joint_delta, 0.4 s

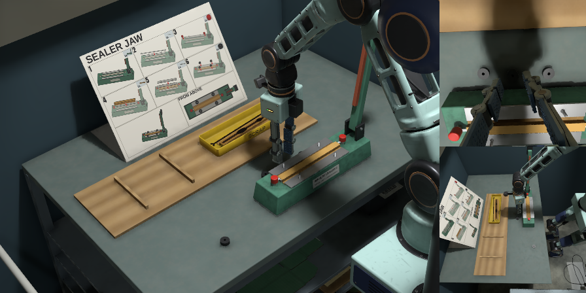R joints 4 31 0 107 -1 42 -16, 507 -27 61, 0 0 -100, 23 -97 0, 36. Torso joints 373. Base. Camera -523 875 1151, 65 -45 -61, -61 -79 -8

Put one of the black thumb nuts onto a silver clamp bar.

R500504500503500494500500
